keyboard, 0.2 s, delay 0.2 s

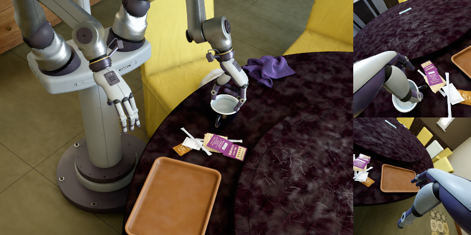R -140 895 945, 0 100 0, 63 0 -77, 106, tips 16 -12 136, 28 115 137, 5 116 138, -18 116 134. L 194 984 1105, -26 95 -14, -92 -20 35, 40, tips 16 -8 137, 26 -93 139, 5 -36 97, -11 -30 87. Camera 1128, 2 69 72, 100 -3 0

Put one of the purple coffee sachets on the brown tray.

L> d2 f18 s22 q3 j2
